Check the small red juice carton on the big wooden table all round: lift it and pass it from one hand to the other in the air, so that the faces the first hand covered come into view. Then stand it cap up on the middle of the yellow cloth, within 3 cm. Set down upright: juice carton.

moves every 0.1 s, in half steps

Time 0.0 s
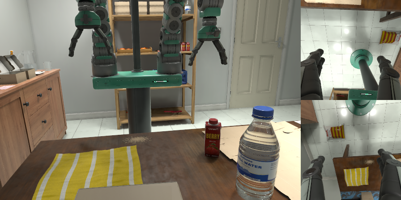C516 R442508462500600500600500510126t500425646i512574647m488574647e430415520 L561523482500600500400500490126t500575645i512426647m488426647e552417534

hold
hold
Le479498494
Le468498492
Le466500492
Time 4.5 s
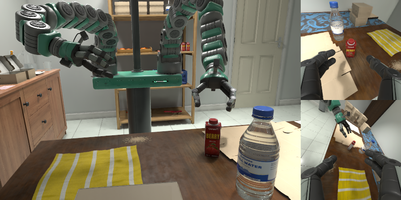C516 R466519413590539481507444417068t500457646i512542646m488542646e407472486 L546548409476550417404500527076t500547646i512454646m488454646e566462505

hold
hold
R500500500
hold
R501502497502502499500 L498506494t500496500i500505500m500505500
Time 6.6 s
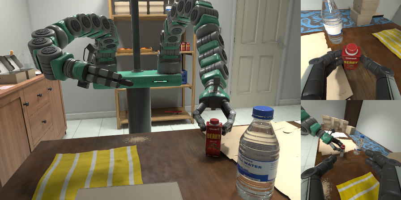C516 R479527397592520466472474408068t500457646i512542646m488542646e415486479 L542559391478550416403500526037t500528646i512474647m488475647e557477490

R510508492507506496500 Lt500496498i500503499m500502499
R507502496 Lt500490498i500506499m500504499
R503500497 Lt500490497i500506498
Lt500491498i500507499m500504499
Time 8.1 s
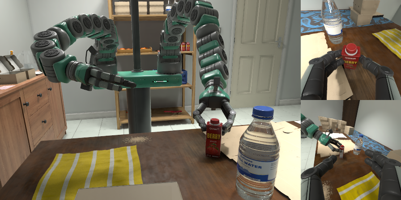C516 R480528396591520464469477408068t500457646i512542646m488542646e417487478 L542559391478550416403500526033t500526645i512474647m488478646e557477490

hold
L500496500m500505499
R507506496504502499500 L498480501
R514512491506504500500 L496460499
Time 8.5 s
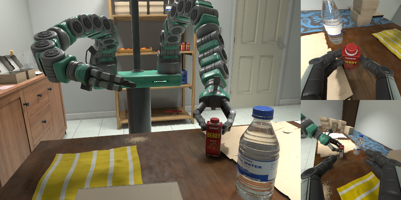C516 R481528396591520464468478408068t500457646i512542646m488542646e417487478 L542558391478550416403500526033t500526645i512474647m488478646e557476491

R521518487511506501500 L485440499500504500500
R524522484513508500500 L473426494500506500500
R524522484515510499500 L456424487500508500500
R525520486515510499500 L441432481500510500500
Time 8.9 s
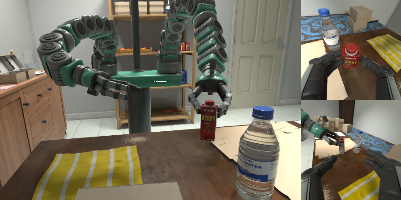C516 R485532393589523462464486408068t500457646i512542646m488542646e421488476 L537544389475550417404500529033t500526645i512474647m488478646e553465492

R523518486515510499500 L425450478500512500500
R519516487513510500500 L418464476500510500500
R515510489513510500500 L423478477500508500500
R513506494511508501500 L436484477498506501500
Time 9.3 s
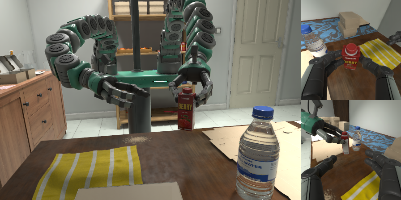C516 R489536390587526458458495409068t500457646i512542646m488542646e425488475 L521536385469550419407500536033t500526645i512474647m488478646e542461490

R509504495508506499500 L450490483498506501500
R506502498506504500500 L465492489
R504500499 L479496492
R502500499502502499500 L486498496
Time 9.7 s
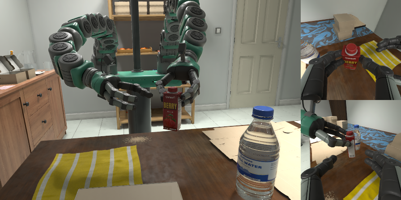C516 R491536389586528457455500411068t500457646i512542646m488542646e426487475 L512535382467550420408500538033t500526645i512474647m488478646e537462489

L493498498
hold
hold
hold
R512506492499500503500t500505500i500495500m500495500
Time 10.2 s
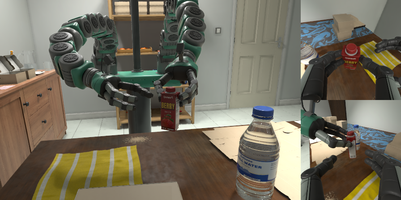C516 R491536389585528456454500411068t500457646i512542646m488542646e427487475 L512534382467550420408500538033t500526645i512474647m488478646e536462488

R528512482
R544520473499498503500t500505500i500495500m500495500
R553524468499498503500t500505500i500495500m500495500
R557526469499500503500t500505500i500495500m500495500
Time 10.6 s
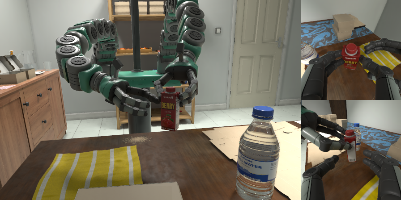C516 R499540384585530457456499410058t500462646i512537647m488537647e434493471 L512534382467550420408500538033t500526645i512474647m488478646e536462488

R554520472t500505500i500495500m500495500
R541518478498502501500t500505500i500495500m500495500
R529512484t500505500i500495500m500495500
Rt500505500i500495500m500495500
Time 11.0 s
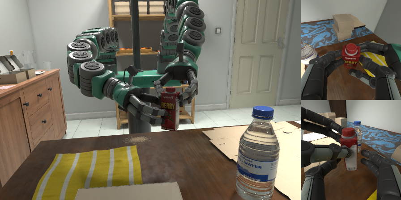C516 R507543379585530457455497411046t500468646i512531647m488531647e441500469 L512534382467550420408500538033t500526645i512474647m488478646e536462488

R506502498t500505500i500495500m500495500
Rt500505500i500495500m500495500
Rt500505500i500495500m500495500
Rt500505500i500495500m500495500
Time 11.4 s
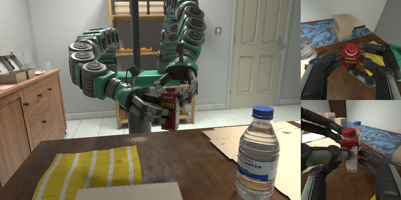C516 R508544379585530456455497411035t500474646i512526647m488526647e442501469 L512534382467550420408500538033t500526645i512474647m488478646e536462488

Rt500505500i500495500m500495500
Rt500505500i500495500m500495500
Rt500502499i500499499m500499499
Rt500506498i500496499m500496499
Rt500510496i500493497m500493497 Li500511497
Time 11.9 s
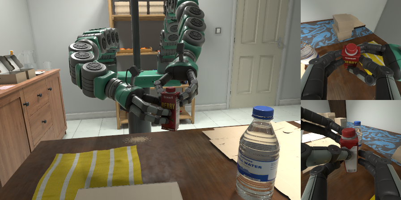C516 R508544379585530456455497411029t500477646i512523647m488523647e442501469 L512534382467550420408500538033t500526645i512474647m488478646e536462488

Rt500511496i500491497m500491497
Ri500491498
Rt500511497
Rm500492498
Lt500492498i500508498m500504499
Lt500497500i500503500m500501500
L503500501t500501500i500499500m500499500
Lt500501500i500499500
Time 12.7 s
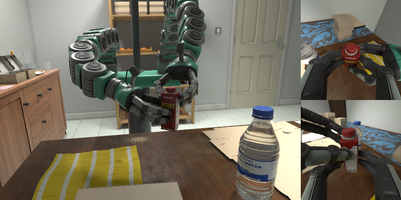C516 R508544379585530456455497411028t500478645i512522647m488523646e442501469 L512534382467550420408500538036t500528646i512473647m488477646e536462488

Lt500502500i500498500m500498500
Lt500502500i500498500m500497500
L501498502t500505499i500495499m500492500
L503494508t500510499i500490499m500487500
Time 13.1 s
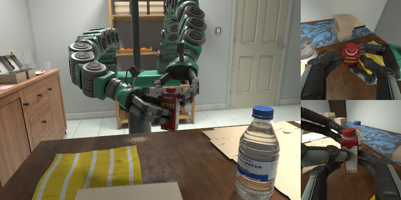C516 R508544379585530456455497411027t500478645i512522647m488523646e442501469 L512534382467550420408500538043t500531645i512469647m488473646e536462489

R497500499 L508490516t500515500i500485500m500483501
R480500496 L514482531t500514500i500486500m500484500
R457502491 L525474544
R432506485 L538462559t500505500
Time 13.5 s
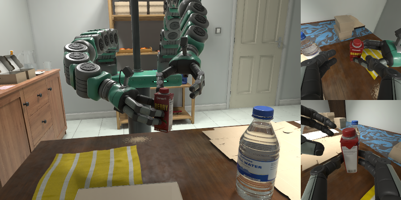C516 R502544378585530456455497411027t500478645i512522647m488523646e439502468 L516530389467549420408500538073t500546645i512455647m488456647e539457493

R417510483 L554454567m500497500e537442555
R405512479 L576460546e547456541
R400514476 L596472517
R398524479 L601484486
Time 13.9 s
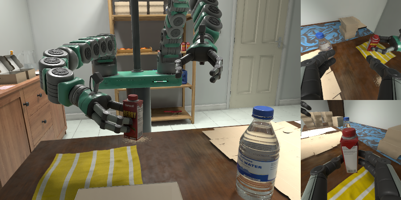C516 R482548374585530456455497411027t500478645i512522647m488523646e426509466 L532522396467550420408500538076t500547645i512454647m488454647e549448502

R400530478499504498500 L600494465
R406538478501512497500 L591498457
R413548480501518496500 L578502462
R432548485501520496500e471512508 L557500469
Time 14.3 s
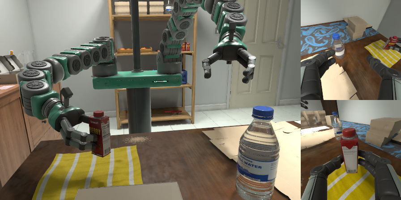C516 R463556369581529449447499415027t500478645i512522647m488523646e415519466 L549522388467550420408500539076t500547645i512454647m488454647e561453497

R454550488501518497500e483504506 L541500478
R477542493502512499500 L521498487
R489536497502506499500 L507502496500500500500
R497522499
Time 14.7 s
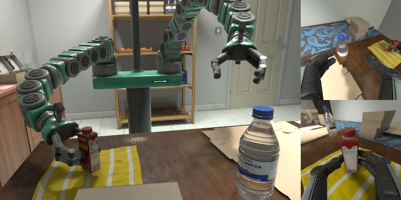C516 R458565368577529443441500419027t500478645i512522647m488523646e412522466 L553522386467550420408500539076t500547645i512454647m488454647e565455495

R499512498
hold
hold
R500500500
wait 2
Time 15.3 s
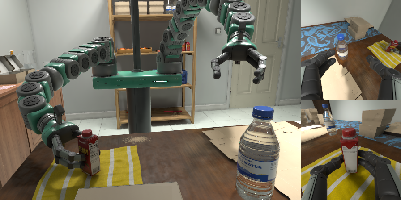C516 R459566368577529443441500419027t500478645i512522647m488523646e412524466 L553522386467550420408500539076t500547645i512454647m488454647e565455495

R500504500
R500510500
R500512500
R498512501e493502498
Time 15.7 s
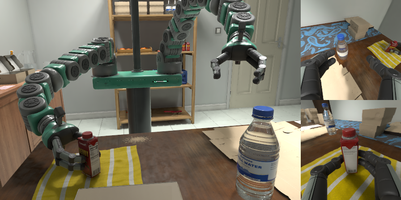C516 R459567367577528443441500419027t500478645i512522647m488523646e412526466 L553522386467550420408500539076t500547645i512454647m488454647e565455495

R498514501e490496495
R498512501e490498495
R502510499e497504497
R500514500
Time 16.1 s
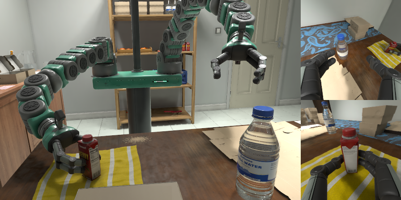C516 R458569368577528443441500419027t500478645i512522647m488523646e411525465 L553522386467550420408500539076t500547645i512454647m488454647e565455495

R500500500
hold
hold
hold
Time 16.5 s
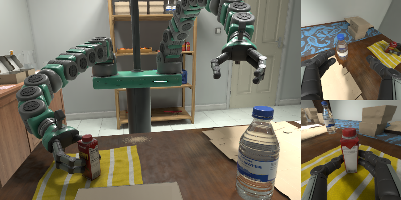C516 R458569368577528443441500419027t500478645i512522647m488523646e410525465 L553522386467550420408500539076t500547645i512454647m488454647e565455495

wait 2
R500500500t500507498i500494498m500495499
R498500501t500502500i500499500m500499500
Rt500499500i500501500m500501500
Rt500499500i500501500m500501500
Rt500498500i500502500m500502500
R499500503t500498500i500503500m500503500
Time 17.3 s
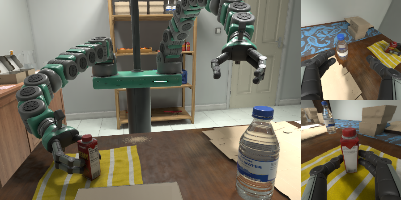C516 R458569368577529443441500419032t500476646i512524647m488525647e410525465 L553522386467550420408500539076t500547645i512454647m488454647e565455495

R496498506t500492500i500507500m500507500
R487494511t500487500i500511500m500512500
R472488518t500484500i500515500m500516500
R457484529t500485500i500515500m500515500
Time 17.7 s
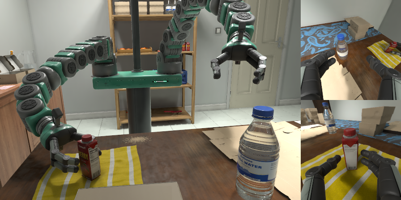C516 R455568370577528443441500420053t500464646i512534647m488535647e409521467 L553522386466550420408500539076t500547645i512454647m488454647e565455495

R442476542m500510500
R432470550
R436464549
R442470542
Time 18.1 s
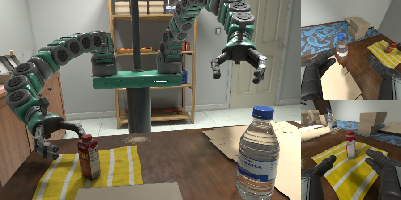C516 R443562379577528443440500420072t500455646i512544647m488544647e400510473 L553522386466550420408500539076t500547645i512454647m488454647e565455495

R457468529
R471476520
R487486511
hold
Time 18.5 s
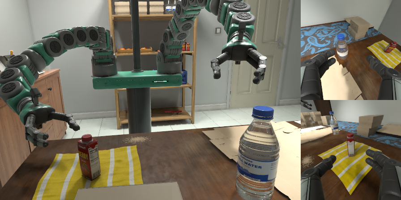C516 R436557384577528443440500420073t500455646i512545647m488545647e394503476 L553522386466550420408500539076t500547645i512454647m488454647e565455495

hold
hold
hold
hold
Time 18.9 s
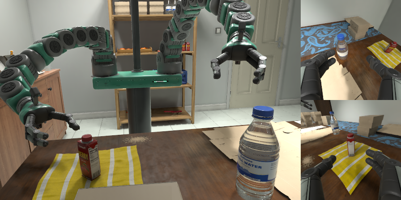C516 R436557384577529443441500419073t500455646i512545647m488545647e394503476 L553522386467550420408500539076t500547645i512454647m488454647e565455495

hold
hold
hold
hold
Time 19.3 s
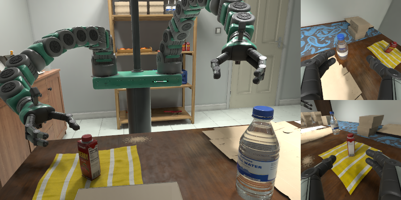C516 R436557384577529443441500419073t500455646i512545647m488545647e394503476 L553522386467550420408500539076t500547645i512454647m488454647e565455495

done
